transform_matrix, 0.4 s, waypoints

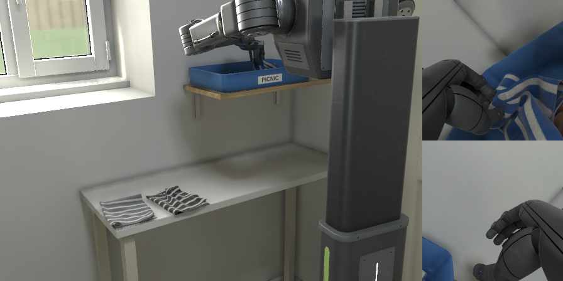R 598 -218 1303, 67 -7 -74, 74 -8 67, 35, tips 12 16 104, 18 63 105, 3 63 105, -10 63 102, -23 65 92. L 638 -113 1199, 24 -31 -92, -56 73 -39, 1, tips 14 -36 102, 17 -50 105, 4 -49 105, -11 -44 102, -24 -47 92. Base. Camera -929 761 1420, 88 -37 -29, -40 -92 -3
right matrix: 0.102 0.737 0.668 0.598 0.995 -0.078 -0.066 -0.218 0.004 0.671 -0.742 1.303; gripper: 0.035; thumb: 0.012 0.016 0.104; index: 0.018 0.063 0.105; middle: 0.003 0.063 0.105; ring: -0.010 0.063 0.102; little: -0.023 0.065 0.092
left matrix: -0.791 -0.562 0.242 0.638 -0.611 0.729 -0.308 -0.113 -0.003 -0.391 -0.920 1.199; gripper: 0.001; thumb: 0.014 -0.036 0.102; index: 0.017 -0.050 0.105; middle: 0.004 -0.049 0.105; ring: -0.011 -0.044 0.102; little: -0.024 -0.047 0.092
base: 0.000 0.000 0.000

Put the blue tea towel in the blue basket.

right matrix: 0.102 0.738 0.667 0.598 0.995 -0.078 -0.066 -0.218 0.004 0.671 -0.742 1.303; thumb: 0.013 0.016 0.104; index: 0.017 0.064 0.105; little: -0.023 0.064 0.092
left matrix: -0.945 -0.313 0.094 0.652 -0.327 0.909 -0.258 -0.022 -0.005 -0.274 -0.962 1.233; gripper: 0.000; thumb: 0.014 -0.045 0.098; index: 0.017 -0.041 0.102; middle: 0.004 -0.045 0.103; ring: -0.011 -0.045 0.102; little: -0.023 -0.048 0.092
